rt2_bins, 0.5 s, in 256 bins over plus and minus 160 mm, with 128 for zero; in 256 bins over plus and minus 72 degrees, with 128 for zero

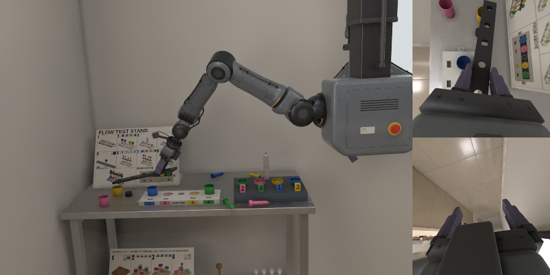R 214 -23 146, -11 -57 -81, 98 -18 0, 94. L 250 815 124, 13 51 -85, 97 -26 0, 41. Camera -1440 618 606, 98 -1 -20, -2 -100 -5

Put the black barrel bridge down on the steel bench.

0 128 128 128 128 128 128 0 153 57 92 142 125 140 170
